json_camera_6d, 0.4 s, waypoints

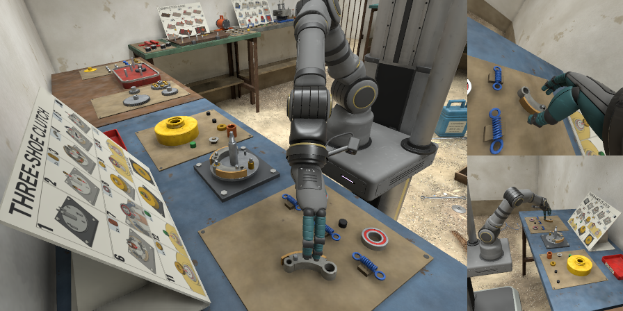R 123 131 434, 4 92 39, -23 39 -89, 55, tips 13 6 105, 20 73 106, 6 73 105. Base. Camera 405, -8 -84 -54
{"arm": {"position": [0.123, 0.131, 0.434], "rotation": [0.973, 0.050, -0.224, -0.226, 0.386, -0.895], "gripper": 0.055, "thumb": [0.013, 0.006, 0.105], "index": [0.020, 0.073, 0.106], "middle": [0.006, 0.073, 0.105]}, "base": [0.000, 0.000, 0.000]}

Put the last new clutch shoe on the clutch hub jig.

{"arm": {"position": [0.122, 0.133, 0.431], "rotation": [0.973, 0.051, -0.227, -0.230, 0.370, -0.900], "gripper": 0.053, "thumb": [0.013, 0.008, 0.105], "index": [0.020, 0.071, 0.106], "middle": [0.006, 0.070, 0.105]}, "base": [0.000, 0.000, 0.000]}
